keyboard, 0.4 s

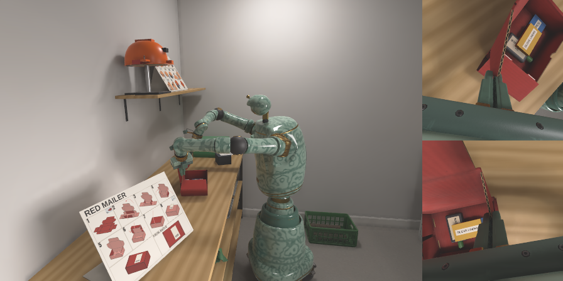R -154 477 1631, -39 92 2, -2 -3 100, 3. L -174 499 1348, -6 89 46, 89 -16 43, 2. Base. Camera 668, -1 23 97, 100 3 0

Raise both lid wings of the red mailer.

R> a1 l1 x3 L> a7 f1 s2 i1 e6 x2
